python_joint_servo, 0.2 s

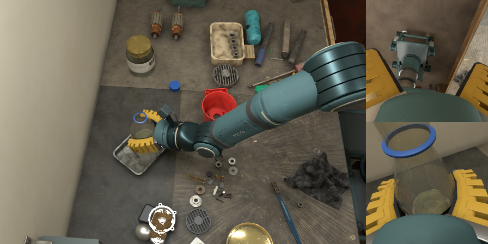R joints 57 50 -29 89 -140 42 -2, 149 -865 103, -23 -91 -33, -97 25 -1, 58. L joints -33 42 -1 86 -18 64 42, 530 -80 310, 0 0 -100, 0 -100 0, 87. Torso joints 183. Camera 572 -728 921, -49 -3 -87, -7 100 0
right.servo_j([0.991, 0.870, -0.505, 1.558, -2.452, 0.734, -0.040])
right.gripper.move(0.058)
left.servo_j([-0.584, 0.731, -0.023, 1.508, -0.311, 1.115, 0.732])
left.gripper.move(0.087)
torso.move(0.183)

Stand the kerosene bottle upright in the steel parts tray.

right.servo_j([0.992, 0.873, -0.504, 1.556, -2.452, 0.735, -0.039])
right.gripper.move(0.083)
left.servo_j([-0.584, 0.732, -0.023, 1.506, -0.311, 1.115, 0.732])
